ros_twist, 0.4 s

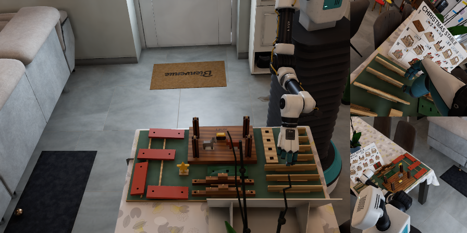R 590 -384 131, -1 -2 -100, 94 -33 0, 21, tips 15 29 125, 24 65 125, 6 65 126, -10 40 66, -21 39 60. Base. Camera 1486 -908 1254, -75 8 -66, 18 98 -9

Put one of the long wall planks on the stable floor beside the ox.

twist: {linear: {x: 0.035, y: 0.033, z: -0.112}, angular: {x: 0.04, y: -0.01, z: 0.15}}
gripper: {position: 0.021}
thumb: {thumb_x: 0.000, thumb_y: 0.000, thumb_z: 0.000}
index: {index_x: 0.000, index_y: 0.000, index_z: 0.000}
middle: {middle_x: 0.000, middle_y: 0.000, middle_z: 0.000}
ring: {ring_x: 0.000, ring_y: 0.000, ring_z: 0.000}
little: {little_x: 0.000, little_y: 0.000, little_z: 0.000}
cmd_vel: {linear: {x: 0.000, y: 0.000}, angular: {z: 0.000}}
